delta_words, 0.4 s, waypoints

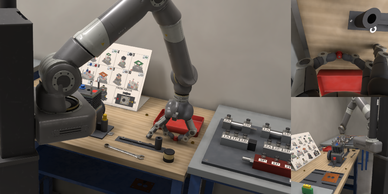R 197 801 1488, 0 100 0, -94 0 34, 15, tips 0 -21 158, 30 106 171, 0 17 160, -30 108 170. Base. Camera 1596, 4 39 92, 100 -9 0

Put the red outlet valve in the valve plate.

R left 21 up 47 away 4 tipaway 0 close 15t500505498i500493503m500492496r500495502 B500500500
